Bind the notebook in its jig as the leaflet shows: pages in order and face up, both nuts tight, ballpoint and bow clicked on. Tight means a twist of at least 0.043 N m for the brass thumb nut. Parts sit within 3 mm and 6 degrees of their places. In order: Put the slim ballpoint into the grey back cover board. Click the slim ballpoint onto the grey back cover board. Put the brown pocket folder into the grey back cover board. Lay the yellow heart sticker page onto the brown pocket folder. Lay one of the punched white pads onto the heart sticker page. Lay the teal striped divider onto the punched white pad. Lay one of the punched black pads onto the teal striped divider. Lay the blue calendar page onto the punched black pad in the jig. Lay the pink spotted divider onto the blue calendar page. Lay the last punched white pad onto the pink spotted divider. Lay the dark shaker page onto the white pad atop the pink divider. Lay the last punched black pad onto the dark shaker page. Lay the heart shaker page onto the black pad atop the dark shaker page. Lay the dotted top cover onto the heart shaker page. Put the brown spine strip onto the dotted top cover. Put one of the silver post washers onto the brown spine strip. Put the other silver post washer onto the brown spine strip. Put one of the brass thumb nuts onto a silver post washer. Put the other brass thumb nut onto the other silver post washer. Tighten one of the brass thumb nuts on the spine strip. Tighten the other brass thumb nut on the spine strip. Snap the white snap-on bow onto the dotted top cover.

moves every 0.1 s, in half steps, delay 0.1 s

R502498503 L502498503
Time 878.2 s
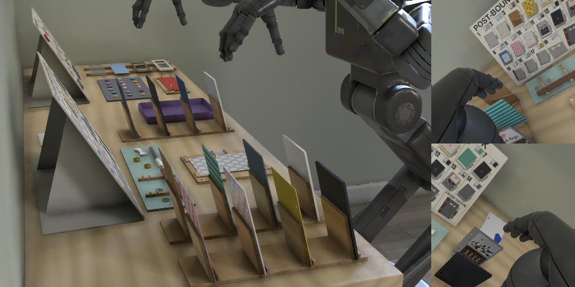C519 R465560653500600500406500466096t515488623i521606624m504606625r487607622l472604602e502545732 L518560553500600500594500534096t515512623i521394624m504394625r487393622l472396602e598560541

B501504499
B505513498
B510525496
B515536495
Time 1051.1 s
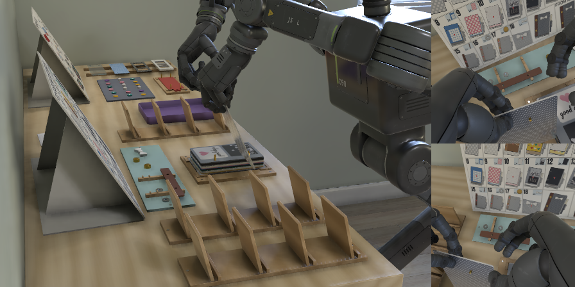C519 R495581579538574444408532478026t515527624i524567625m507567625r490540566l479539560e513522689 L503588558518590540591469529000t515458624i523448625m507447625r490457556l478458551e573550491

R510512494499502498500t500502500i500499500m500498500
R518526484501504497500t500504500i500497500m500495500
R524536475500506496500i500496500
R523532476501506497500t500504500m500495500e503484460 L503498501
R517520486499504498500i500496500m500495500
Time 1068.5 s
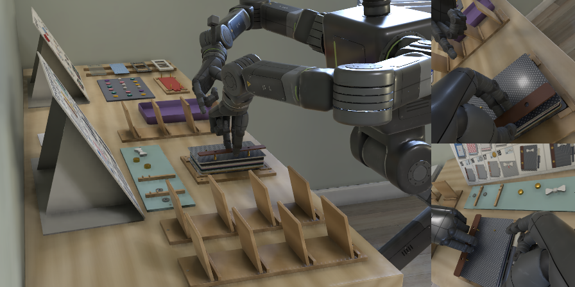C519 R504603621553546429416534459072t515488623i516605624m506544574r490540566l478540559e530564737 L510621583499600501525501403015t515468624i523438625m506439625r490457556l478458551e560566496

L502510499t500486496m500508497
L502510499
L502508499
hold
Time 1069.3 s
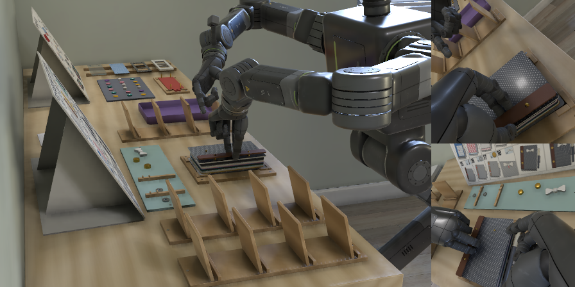C519 R504603621553546429416534459072t515488623i516605624m506544574r490540566l478540559e530564737 L510623583499600501523501403015t515469624i524438625m506439625r490457556l478458551e559568496

hold
Rt500508501i500493501 Lt501490497i499504499m500505498
Rt500513501i500487501 Lt500496499i500501499m500502499
Rt500514500i500485497 L502498499t500501500i500499500m500499500
Rt500512495i500487491 Lt500501500
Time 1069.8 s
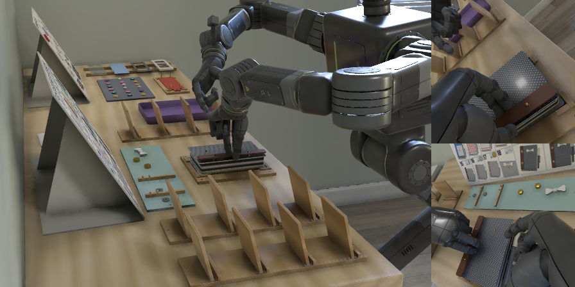C519 R504603621553546429416534459053t516500624i516591624m506544574r490540566l478540559e530564737 L510623583499600501523501403017t515470624i524437625m506438625r490457556l478458551e559568496

Rt499512488i500487483 Lt500501500i500498500m500498500
Rt500512484i500489486 Lt500502500i500497500m500497500
Rt501510488i501490493 Lt500503500i500496500m500496500
Rt501511494i501492499 Li500498500
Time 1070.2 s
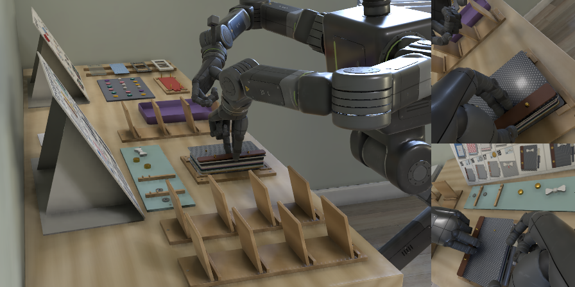C519 R504603621553546429416534459029t516516609i516575608m506544574r490540566l478540559e530564737 L510623583499600501523501403023t515472624i524434625m506435625r490457556l478458551e559568496

Rt501509498 Lm500497500r500500503l500501503
Rt500501499i501496499 Li500500501l500501504
Rt500506497i501490496m500500498r500500498l501500498 Lm500499500r500501503
Rt500500499i500499500m500500501r500500501l500499500 Ll500500502
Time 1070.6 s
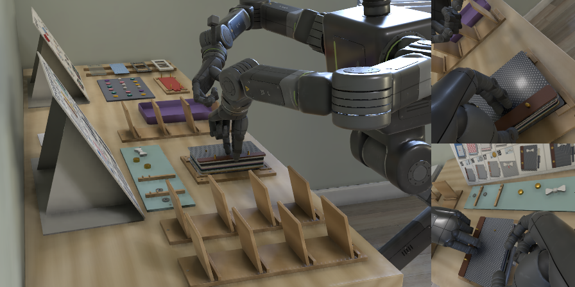C519 R504603621553546429416534459018t516523606i517567607m506544573r490540565l479539559e530564737 L510623583499600501523501403026t515474624i524434625m506432625r490458559l478460554e559568496

Rt501501500i500503501m500500501r500500501 Lr500500502l500500502
Ri499505502l500500501 Lr500500502
R501498494501500502500t500500501 Li500499500
R493500478507500507500 Lr500501501l501501500
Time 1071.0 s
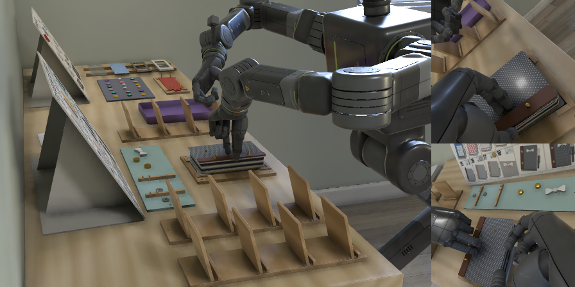C519 R503603621553547429415534459018t517524606i517569608m506544574r490540566l478539559e530564737 L510623583499600501523501403026t515474624i524434625m506432625r490458561l478460556e559568496

R482502457514496515500 L502498499r500501501l501501500
R466506424525494524500e416436413 L502496499r500501501
R455508396535492532500 L502492499l500500501
R448508377541492538500 L502476496r500500501e503482498
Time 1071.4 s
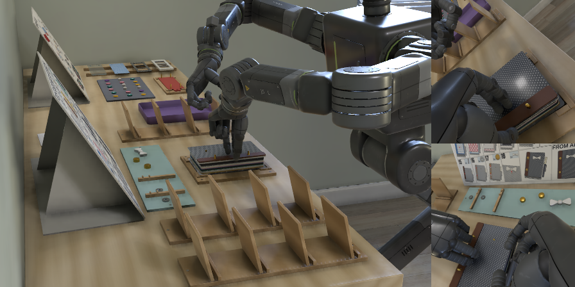C519 R497605609548564440413528460018t517524607i517569608m506544574r490540566l479539559e516553722 L509622583499600501523501403026t515474624i524433625m506432625r490459562l478460557e559568496

R444510372543490541500 L505460490502498499500r500500502l500500502
R444510372543490541500e438426314 L514450463508484495500
R445510369543490541500e459438306 L524452430517468489500r500500502
R447510368543492541500e481452299 L534460400522456486500r500500502l501500501
